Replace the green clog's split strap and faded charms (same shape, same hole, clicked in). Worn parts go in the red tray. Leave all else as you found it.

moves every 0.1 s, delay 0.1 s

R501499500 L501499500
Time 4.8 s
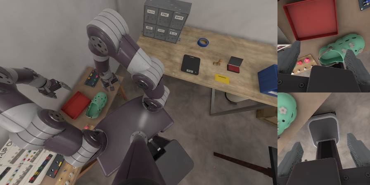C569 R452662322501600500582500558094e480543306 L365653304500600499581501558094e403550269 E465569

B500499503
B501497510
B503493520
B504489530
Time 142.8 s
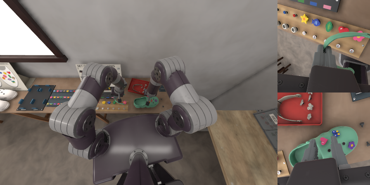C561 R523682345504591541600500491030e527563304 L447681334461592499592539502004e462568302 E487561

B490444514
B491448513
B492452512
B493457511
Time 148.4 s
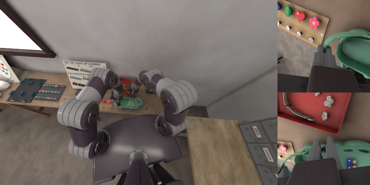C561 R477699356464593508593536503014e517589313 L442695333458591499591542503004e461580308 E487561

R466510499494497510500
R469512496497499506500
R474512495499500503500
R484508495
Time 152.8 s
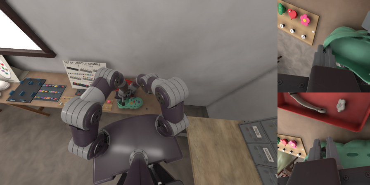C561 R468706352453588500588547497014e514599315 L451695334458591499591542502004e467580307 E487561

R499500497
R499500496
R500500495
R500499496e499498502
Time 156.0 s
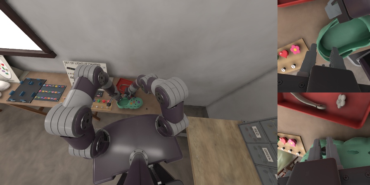C561 R467707350453588500588547497014e514599315 L454692335499598519574513434030e453570302 E487561

L504500499500517492500
L504501499501517492500
L503501499501517493500
L504500498500517493500
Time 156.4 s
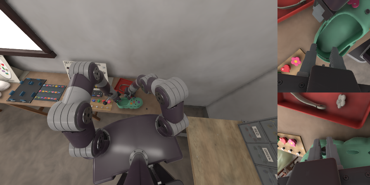C561 R467707350453588500588547497014e514599315 L455693335515597517556506417030e447570306 E487561

L504501498500517492500
L504501498500517492500
L504501498501516493500
L505501498501516493500
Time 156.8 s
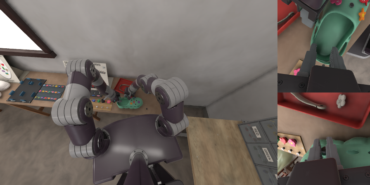C561 R467707350453588500588547497014e514599315 L457693335528595512536502407030e442571311 E487561

L506503498501516493500
L507506497500514494500
L511514498500510495500
L517525499
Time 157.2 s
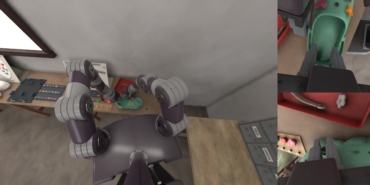C561 R467707350453588500588547497014e514599315 L459695334540591504509500400030e439575315 E487561

L518527499
L513521499501500500521
L507512500
hold
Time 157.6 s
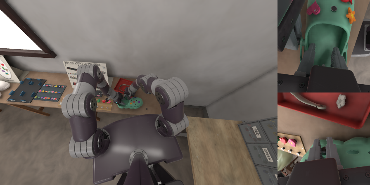C561 R467707350453588500588547497014e514599315 L466705334543590502505500400050e442586318 E487561

hold
hold
R500499497 L502502501
R500499495 L502502502
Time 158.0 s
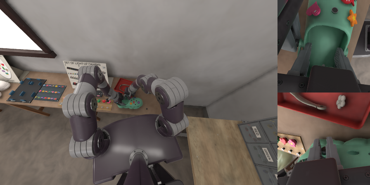C561 R468707350453588501588547496014e514599315 L466706334543590502505500400050e442587318 E487561

R500499493 L501502503
R500499491 L501502505
R500499489e498496501 L501501507500499501500e501503501
R500499488e497495503 L501501507
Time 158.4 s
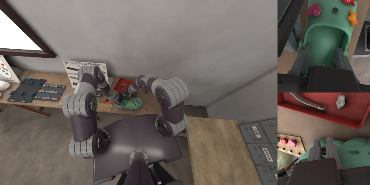C561 R467707350453588502588547496014e514599314 L466706334543590502504500400049e442587318 E487561

hold
hold
R500500492 L501502504
R500500496 L501502501
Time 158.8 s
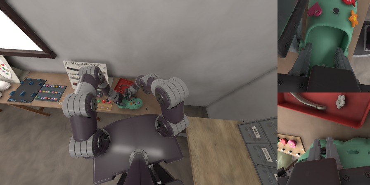C561 R468708350453588503588547497014e514599314 L466707334543590501504499400049e442588318 E487561

R500499498 L501501499
R500499500 L501501498
R500499501
L501501498
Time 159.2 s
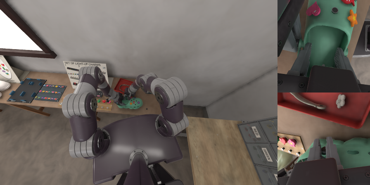C561 R468708350453588500588547496014e514599316 L466707334543590502505500400050e443587318 E487561

R500499501500500500500
hold
hold
R500499500 L501501499
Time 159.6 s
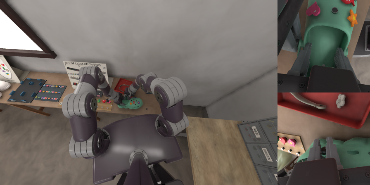C561 R468708350453588500588547496014e514599317 L466707334543590502505500400050e443587318 E487561

R500499499500500500513
L501501500
R500499499500500500500
hold
R501498499
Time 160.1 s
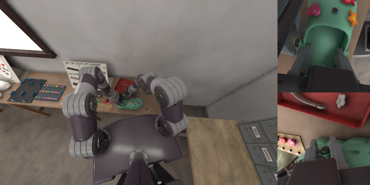C561 R467708350453588500588547496027e513599317 L466707334543590502505500400050e443588318 E487561

R505492500
R510485502
R517480503
R525479503
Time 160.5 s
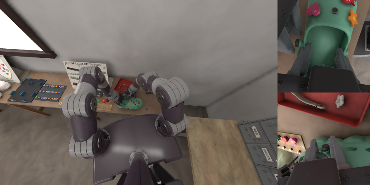C561 R469704351453588500588547496027e515596316 L466707334543590502505500400050e443588318 E487561

R535478503
R543478502499500499503
R548483494496499496500
R548492485493499492500
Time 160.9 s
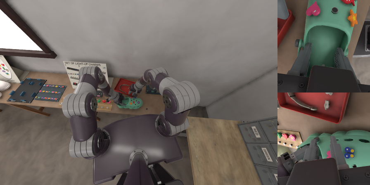C561 R483695352453588500588547496028e524587315 L466707334543590502505500400050e443588318 E487561

R541502476490499489500
R533511471487498486500
R530514469487498485500
R529515468487498486500
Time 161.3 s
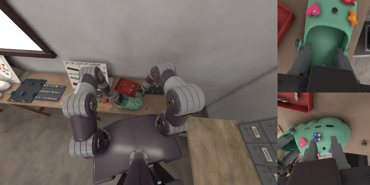C561 R499694345463592490593536493030e529581317 L466707335543590502505500400050e442588318 E487561

R528518467487498486500
R528522467487498486500
R526525469488498487500e494520519 Le501501499
R522527472490498488500
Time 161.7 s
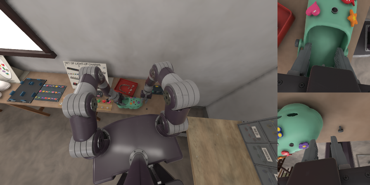C561 R513703330485594468599513491030e528585322 L466707334543590502505500400050e443588318 E487561

R513525478494499492500
R505521486
R501512492
hold
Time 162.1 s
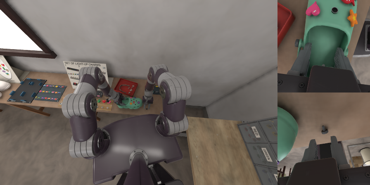C561 R519714320496591459600500491030e526594327 L466707334543590502505500400050e443588318 E487561

R501499499500500500500
R501499500
hold
hold
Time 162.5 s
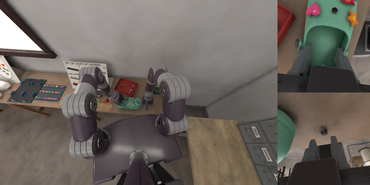C561 R519715320496591459600500491030e526595327 L466707334543590502505500400050e443588318 E487561

hold
R501502499500497500500
R502506498500493500500
R502508497500492500500
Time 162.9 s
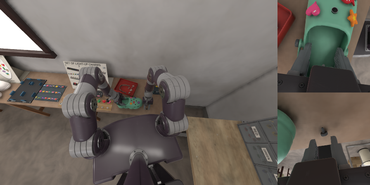C561 R519715320497591459600500495030e525595327 L466707334543590502505500400050e443588318 E487561

R502508497500492500500
R502509497501494500500
R501509496
R501505496
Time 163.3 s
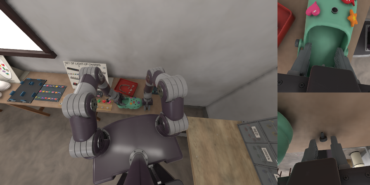C561 R520720319502591459600500505030e524599327 L466707334543590502505500400050e443588318 E487561

hold
R500499500500500500500
R500500500500500500470
hold
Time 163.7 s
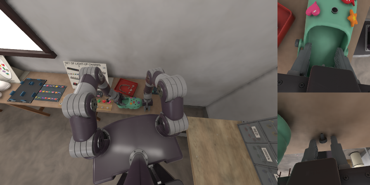C561 R520720318502591459600500505030e523600327 L466707334543590502505500400050e443588318 E487561

L501501499
hold
R500498499
R500491499
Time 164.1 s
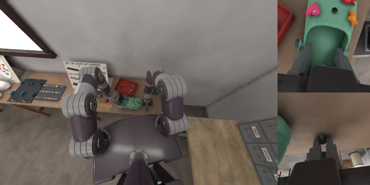C561 R520721318502591459600500505014e523600327 L466707334543590502505500400050e443588318 E487561

R500482499
R499471499500500500500
R497465498501500501500
R495472497505498498500
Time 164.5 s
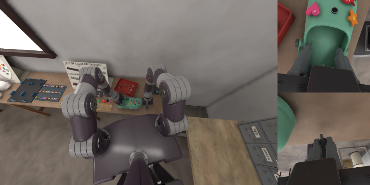C561 R520711318501592460600501505014e524593326 L466707334543590502505500400050e443588318 E487561

R493483497509497494500
R492491498512497494500
R491495499513497496500
R490497499515499501500
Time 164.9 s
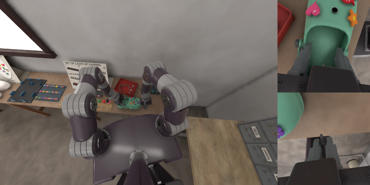C561 R517705318509596475599493508014e519582319 L466707334543590502505500400050e443588318 E487561

R490498500516501506500
R490499500516502508500e504493478
R490499500516503509500e503496480
R487498498515503511500
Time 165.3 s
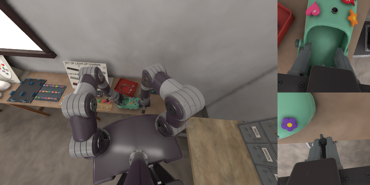C561 R512703318501600498600499506014e517577310 L466706334543590502505500400050e443587318 E487561

R484497497513503512500
R481498494507502515500
R481498494502500517500
R482498492496499518500
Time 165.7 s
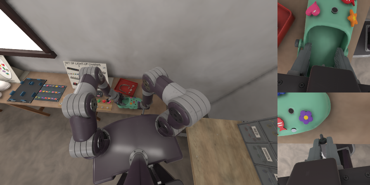C561 R506703317486598513599514503014e517577305 L466707335543590502505500400050e443588318 E487561

R483498492492497517500
R483499491489495515500
R482501491488494512500
R475505494493496509500
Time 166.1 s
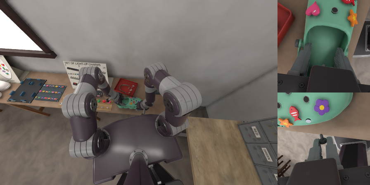C561 R497702313460592500592540504014e519580314 L466707334543590502505500400050e443588318 E487561

R468508497500499506500
R469509498502500504500
R476509499
R487505500
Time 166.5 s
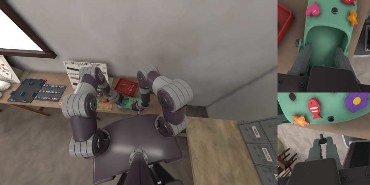C561 R486705312453588497588547504014e511585316 L466707334543590502505500400050e443588318 E487561

R497501501
hold
hold
hold
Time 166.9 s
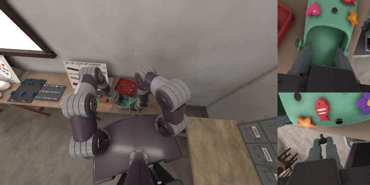C561 R482707312453588497588547505014e509587316 L466707334543590502505500400050e443588318 E487561

hold
R491502500500501500500
R481504500
R473504499499501500500
R471504500
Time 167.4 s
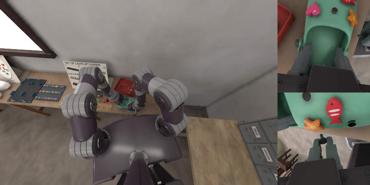C561 R478708312453588498588547504014e505588314 L466707334543590502505500400050e443588318 E487561

R478503503499501500500
R488501506
R495499504
hold
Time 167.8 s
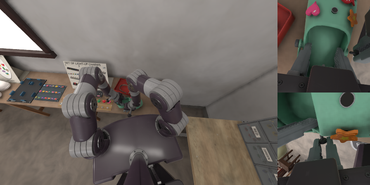C561 R469710314453588497588547502014e499589313 L466707334543590502505500400050e443588318 E487561

hold
hold
R501500501
R502500502
R502501502
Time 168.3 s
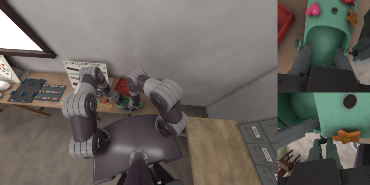C561 R469710314453588497588547502014e499589313 L466707334543590502505500400050e443588318 E487561

R501502502
R500501503
R500499503
hold
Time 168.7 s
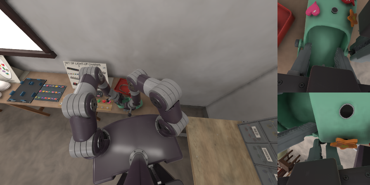C561 R469710316453588497588547502014e499590314 L466707334543590502505500400050e443588318 E487561

hold
R501497500
R501495500
R500493500501500500500
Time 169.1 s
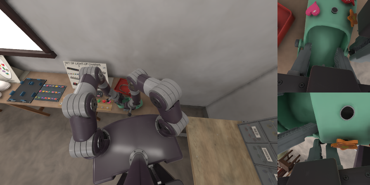C561 R469710316453588497588547502014e499590314 L466707334543590502505500400050e443588318 E487561

R500492500
R500493501
R501496501
R500498502
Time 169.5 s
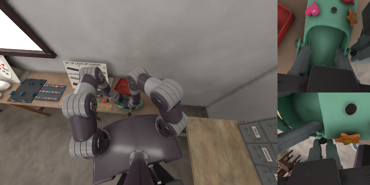C561 R469708316453588497588547502014e499588314 L466707334543590503505500400050e443588318 E487561

R500499502
hold
hold
hold
R500499502 L500500498
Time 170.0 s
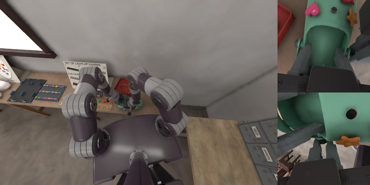C561 R469707317453588497588547502014e500587314 L466707334543590503505500400050e443588318 E487561

R500499504 L501500497
R500499506 L501500495
R500499507 L501500494
R500499508 L500500492
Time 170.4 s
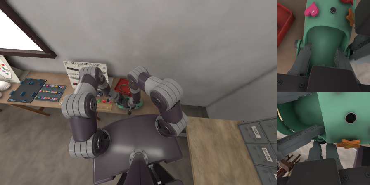C561 R469707318454588497588547502014e500587315 L467707334543590503506501400050e443588317 E487561

R499498508 L501500491
L501500490
hold
R499498503 L500500493
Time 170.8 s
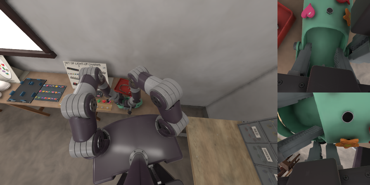C561 R469707319454588495589546502014e500587316 L467707334542590505507502400049e443588317 E487561

R499498499 L500500496
R499499497 L500500498
R500499496 L500500501
hold
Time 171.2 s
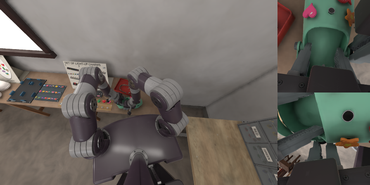C561 R469707318453588497588547502014e500587315 L466707334542591503506500400050e443588317 E487561

R501499496
hold
hold
R501499497 L501500500
R501499498500499500513
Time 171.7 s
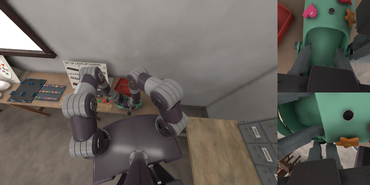C561 R469707318453588498588547502014e500587314 L466707334543590502505500400050e443588318 E487561

hold
hold
hold
hold
hold
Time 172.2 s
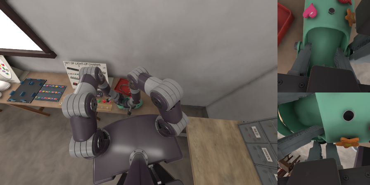C561 R469707318453588498588547502016e500587315 L466707334543590502505500400050e443588318 E487561

hold
hold
R501498499 L501500500500500500490
R505491498 L501500500500500500490
R511483497 L500498500500500500490
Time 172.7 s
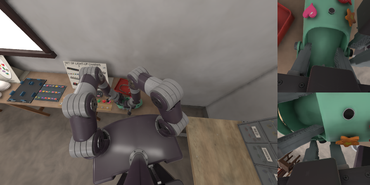C561 R469707318453588498588547502027e500587315 L466707334543590502505500400040e443588318 E487561

R518477497 L496490499
R525473498500500500540 L493481499
R535471503500500500540 L491472500
R544472508500500500538 L490465500500500500540
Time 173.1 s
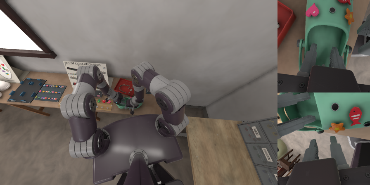C561 R476698317453588498588547502041e506578314 L465703334543590502505500400030e441584317 E487561

R549477514 L486459500500500500540
R550482519 L481455500500500500538
R551484521 L471459501
R551485521e546486511 L463468502e487485491
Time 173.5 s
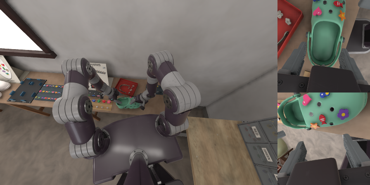C561 R496687323452588498588548502079e525567320 L458686335543590503506501400078e437569311 E487561

R551486520 L467477501
R549486519 L475483500
R540488516 L487491499
R529492512
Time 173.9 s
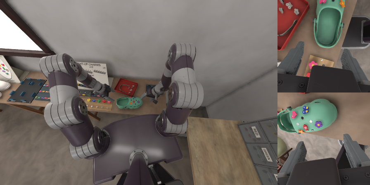C561 R517681332452588498588548502079e545561324 L445676335543590503506500400079e429561306 E487561

R516496506
hold
hold
hold
